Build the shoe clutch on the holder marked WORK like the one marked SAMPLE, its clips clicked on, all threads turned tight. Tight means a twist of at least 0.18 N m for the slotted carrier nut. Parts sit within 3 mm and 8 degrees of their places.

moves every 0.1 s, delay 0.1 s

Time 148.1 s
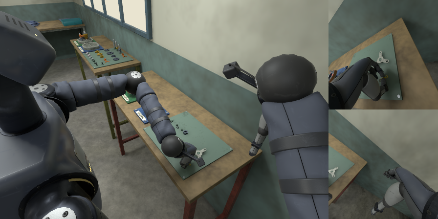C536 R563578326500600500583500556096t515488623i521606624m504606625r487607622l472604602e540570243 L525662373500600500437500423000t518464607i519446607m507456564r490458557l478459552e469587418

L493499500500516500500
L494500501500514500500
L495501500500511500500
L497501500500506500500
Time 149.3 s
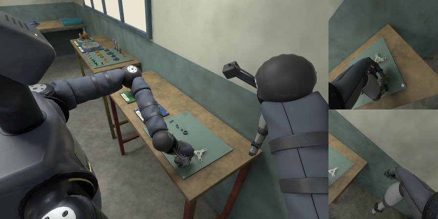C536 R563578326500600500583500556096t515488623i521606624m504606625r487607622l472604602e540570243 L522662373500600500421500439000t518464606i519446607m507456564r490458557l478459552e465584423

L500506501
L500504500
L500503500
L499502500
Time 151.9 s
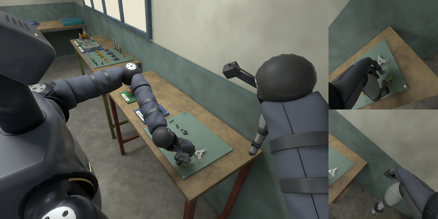C536 R563578326500600500583500556096t515488623i521606624m504606625r487607622l472604602e540570243 L522656373500600500421500439007t518469606i518437607m507457574r490459566l478461559e465580424

L500483500
hold
L500499500
hold
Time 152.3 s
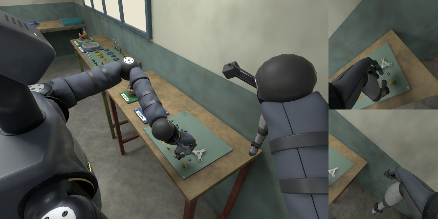C536 R563578326500600500583500556096t515488623i521606624m504606625r487607622l472604602e540570243 L522649373500600500421500439007t518469606i518437607m507457574r490459566l479461560e464576425

hold
Lt500501502i499499503
Lt501507509i498490511
Lt501522517i497475517
Lt501534516i498466514
Lt499534508i499471505
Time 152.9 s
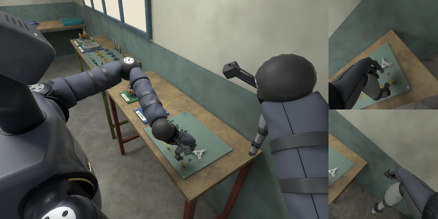C536 R563578326500600500583500556096t515488623i521606624m504606625r487607622l472604602e540570243 L522649373500600500421500439039t519489623i515412625m507457574r490459566l479461560e464576425

Lt497522501i501482499
Lt497511498
hold
hold
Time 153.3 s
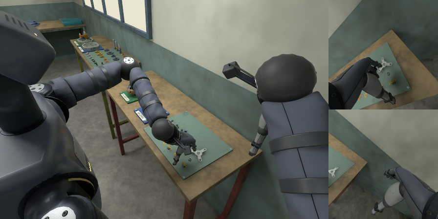C536 R563578326500600500583500556096t515488623i521606624m504606625r487607622l472604602e540570243 L522649373500600500421500439070t516511623i516397625m507457574r490459566l479461560e464576425

Lt499501500
hold
hold
L492500510501501499500t500496501i500504501
L483501522501503499500t500488502i499512501
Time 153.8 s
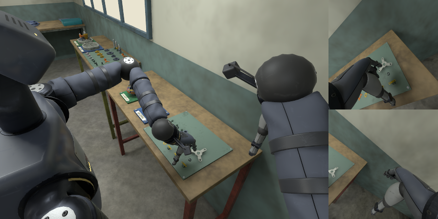C536 R563578326500600500583500556096t515488623i521606624m504606625r487607622l472604602e540570243 L522649373500600500421500439071t515512623i516397625m507457574r490459566l479461560e462576426

L475502532501504498500t500486501i499512500e469494529
L470503538502505497500t500488500
L471503536502506497500t500493500i500508499
L475504531502505498500i500512500
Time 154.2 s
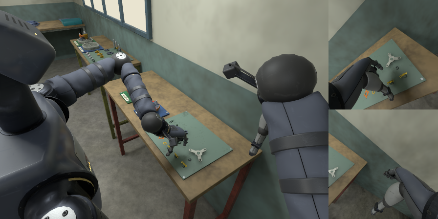C536 R563578326500600500583500556096t515488623i521606624m504606625r487607622l472604602e540570243 L511650388504600503417505444049t515497627i515410625m507457574r490459566l479461560e447574439

L482507523t499497498i500513500e472502516
L489510515500501499500t500491499i500512500e483501509
L495508507t500489500i500512500e492502504
L498504502t500489500i500512500e498502501
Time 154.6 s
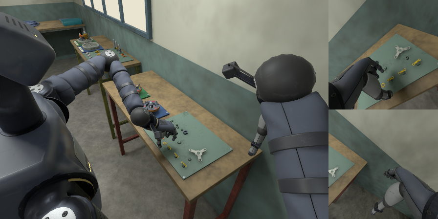C536 R563577326500600500583500556096t515488623i521606624m504606625r487607622l472604602e540570243 L504653397506600503415507448035t515491624i515425625m507457574r490459566l479461560e438575444

Lt500489500i501511500e501502499
L500500500t500490500i500505500
Lt500490500i500504500
Lt500490500
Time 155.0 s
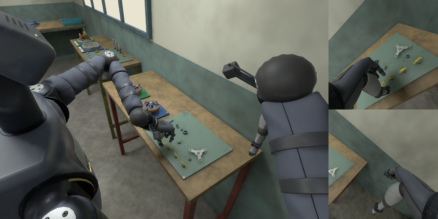C536 R563578326500600500583500556096t515488623i521606624m504606625r487607622l472604602e540570243 L504654397506600503415507448017t515479624i515436625m507457574r490459566l479461560e438575444

Lt500499500i500503500
Lt500495499i501508498m500500498r500500498l500500498
Lt500498500i500501500m499500500r500501500l499500500
Lt500495499i500503499m500500499r500500499l500500499
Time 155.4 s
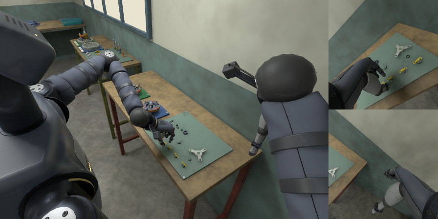C536 R563578326500600500583500556096t515488623i521606624m504606625r487607622l472604602e540570243 L504654397506600503415507448008t515472624i516441625m507456573r490459565l479461559e438575444

L501501500t500498500i499496501m500500501r500500501l500500501
L504505500t500498500i500501500
L507509500t501495499i501504499m500500498r500500498l500500498
L507510500501501500500t500499500i500498500m500500501r499500500l500500501
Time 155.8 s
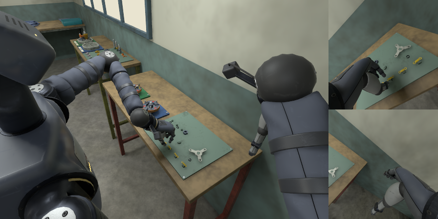C536 R563578326500600500583500556096t515488623i521606624m504606625r487607622l472604602e540570243 L505655397506600503415507448006t515469624i516440625m506457574r490460566l479461559e439577444

L505509500m500500501l500500501
L502509499i499495501r500500501
L500508500
L500505500
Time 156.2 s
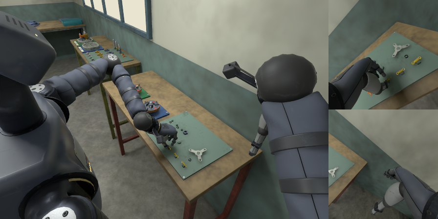C536 R563578326500600500583500556096t515488623i521606624m504606625r487607622l472604602e540570243 L507660397506600504415507449006t515468624i516438625m507456575r490460566l478461560e441580443

L500504500
hold
hold
Lt500497500i500504500
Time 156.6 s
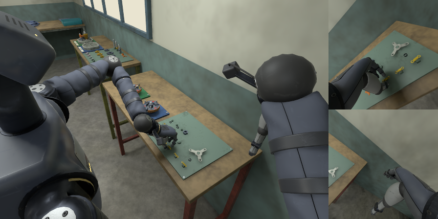C536 R563578326500600500583500556096t515488623i521606624m504606625r487607622l472604602e540570243 L507661397506600504415508448006t515468624i515438625m507456575r490460566l478461560e441580443

Lt500496500
Li501505500
Lt500497500i501505500
Lt500502500i501505500
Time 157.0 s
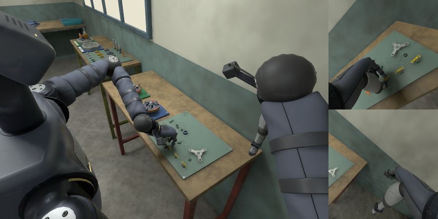C536 R563578326500600500583500556096t515488623i521606624m504606625r487607622l472604602e540570243 L507661397506600504415508448001t515465624i516442625m507456575r490460566l478461560e441580443

Li500505500
Lt500501500i500504500
Lt500494499i500504498m500500499l501500499
Lt500491498i501506497m500500497r500500497l501500497
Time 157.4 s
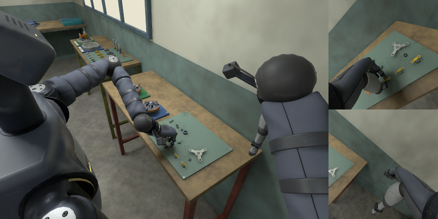C536 R563578326500600500583500556096t515488623i521606624m504606625r487607622l472604602e540570243 L507661397506600504415508448001t515467624i516447626m507456575r490460566l478461560e441580443

L500498500
L500496500t501492498i501507497m500500497r500500497
L500493500i501507498m500500497r500500497l501500497
L500492500m500500497
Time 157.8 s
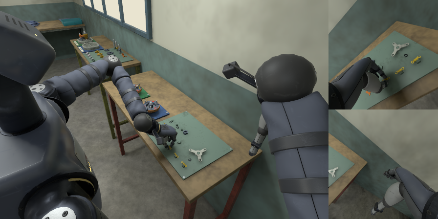C536 R563578326500600500583500556096t515488623i521606624m504606625r487607622l472604602e540570243 L507660397506600504415508448000t515464624i516447625m507456572r490460563l479461557e441580443

L500491500m500500497r500500497
L500491500m500500497r500500497l500499498
L500493500
L500496500m500500497r500499498e500495500
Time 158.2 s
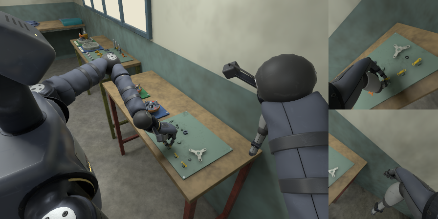C536 R563578326500600500583500556096t515488623i521606624m504606625r487607622l472604602e540570243 L507656397506600504415508448000t515464624i516446626m507456567r490460559l479460554e440578443

Le501494500
Lm500499498r499499499l500499499
hold
hold
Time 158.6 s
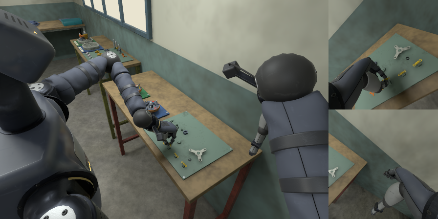C536 R563578326500600500583500556096t515488623i521606624m504606625r487607622l472604602e540570243 L507655397506600504415508449000t515464624i516446626m507456565r490459558l479459553e440576443

Lr500498499
hold
hold
L498488505500501500500
L497478514500503500500
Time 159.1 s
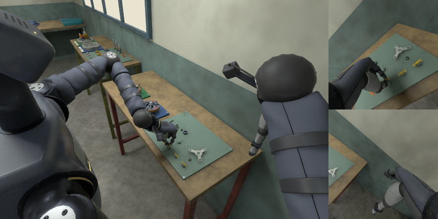C536 R563578326500600500583500556096t515488623i521606624m504606625r487607622l472604602e540570243 L507655397506600504414507449000t515464624i516446626m507455565r490457557l479459552e440576443

L493479530499506500500
L489484546499508500500
L487487556500509500500e438487515
L487488559500510500500e440488509
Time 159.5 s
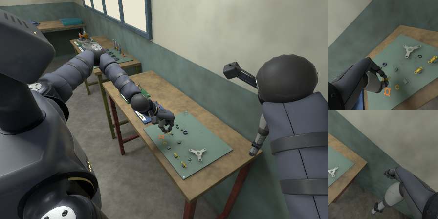C536 R563578326500600500583500556096t515488623i521606624m504606625r487607622l472604602e540570243 L503646416507600503409507459000t515464624i516446626m507455565r490457557l479459552e417569450

L487488558500511500500e443499505
L487487558500512500500e448505502
L487489559500512500500e458508499
L487490560501512500500e467506498
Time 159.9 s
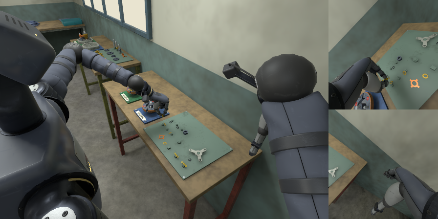C536 R563578326500600500583500556096t515488623i521606624m504606625r487607622l472604602e540571243 L497641441507600501404507475000t515464624i516446626m507455565r490457557l479459552e395570451

L487493559501511500500e479504498
L488496556501510500500
L489505547501508500500
L492514536500505500500
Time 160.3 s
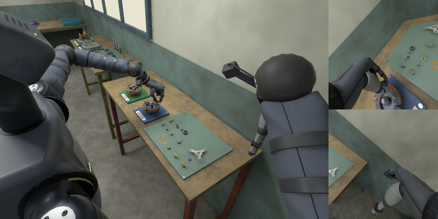C536 R563578326500600500583500556096t515488623i521606624m504606625r487607622l472604602e540570243 L492639463507600501401508487000t515464624i516446626m507455564r490457557l479459552e389571450

L496520519
L499520506
L500513500501501500500
L500506499
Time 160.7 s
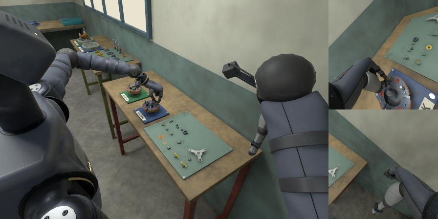C536 R563578326500600500583500556096t515488623i521606624m504606625r487607622l472604602e540570243 L490647470507600501401507491000t515464624i516446626m507455565r490457557l479459552e390575451

hold
hold
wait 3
L500500499
L500501499
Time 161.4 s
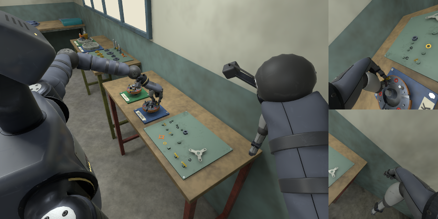C536 R563578326500600500583500556096t515488623i521606624m504606625r487607622l472604602e540570243 L490648470507600501401507491000t515464624i516447626m507455565r490457557l479459552e390576451

L500503500
L500504500
L500503500
L500502500
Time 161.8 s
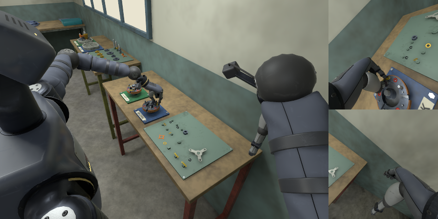C536 R563578326500600500583500556096t515488623i521606624m504606625r487607622l472604602e540570243 L490649470507600501401507491000t515464624i516447626m507455565r490457557l479459552e390576451

L500502500
hold
L500501501
L500501502500501501500
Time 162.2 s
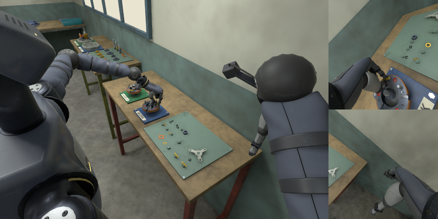C536 R563578326500600500583500556096t515488623i521606624m504606625r487607622l472604602e540570243 L490650470507600501401507491000t515464624i516446626m507455565r490457557l479459552e390576451

L500500502500502500500
L500500501500503500500
L499500500500503500500
L499500500500503500500
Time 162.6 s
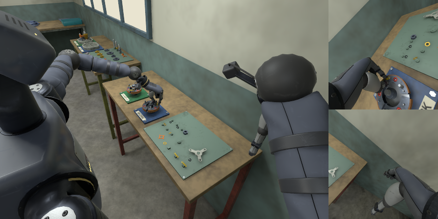C536 R563578326500600500583500556096t515488623i521606624m504606625r487607622l472604602e540570243 L490650471507600501400507495000t515464624i516447626m507455565r490457557l479459552e391577451

L500500499t502493498i501506498
hold
L500500498
L500500498
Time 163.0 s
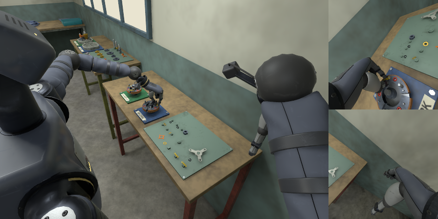C536 R563578326500600500583500556096t515488623i521606624m504606625r487607622l472604602e540570243 L490650470507600501400507496000t515464624i516446626m507455565r490457557l479459552e391577451

hold
L500500500
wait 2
Lt501496499i501503499
Lt500499500i500501500
Lt500502500i500498500
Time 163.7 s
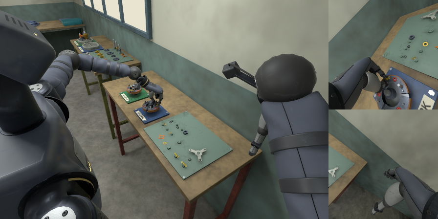C536 R563578326500600500583500556096t515488623i521606624m504606625r487607622l472604602e540570243 L490650470507600501400507496000t515464624i517446626m507455565r490457557l479459552e391577451

Lt500503500i499497500
Lt500503500i499497500
hold
Lt500501500i500496500m500501503r500502503l500501502
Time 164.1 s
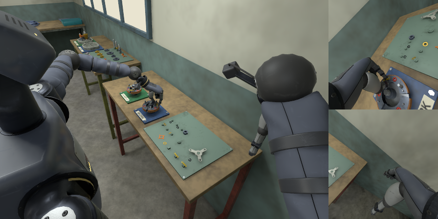C536 R563578326500600500583500556096t515488623i521606624m504606625r487607622l472604602e540570243 L490650470507600500400507496003t515467624i516443626m507455565r490457557l479459552e391577451

Lt500499500m500501505r500502504l500500503
Lm500499504r500501503l500501503
Lm500499504r500502504
L500499500m500499503l500500502
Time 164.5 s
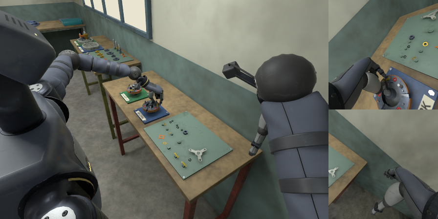C536 R563578326500600500583500556096t515488623i521606624m504606625r487607622l472604602e540570243 L490650470507600501400507496004t515467624i516440626m507456569r490459560l478459555e391577451

L500496500r500501503l500500502
L500489500t500502500i499498500m499500502r500500502e498492499
L500478500r500500502l500500502
L502473490500498500500r500500502
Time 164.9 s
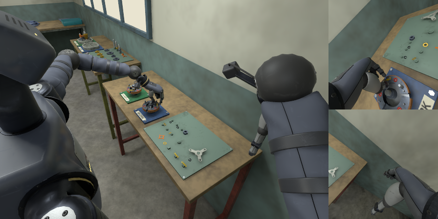C536 R563578326500600500583500556096t515488623i521606624m504606625r487607622l472604602e540570243 L490647470507600501400507496005t515468624i516439626m506455572r490461564l478460557e390575451

L506477472500496500500m500501501r500499501
L510487456500493501500r500499501l501501502
L513497446500491501500l501501501e507497501
L514505442499489500500m500501501e515501502
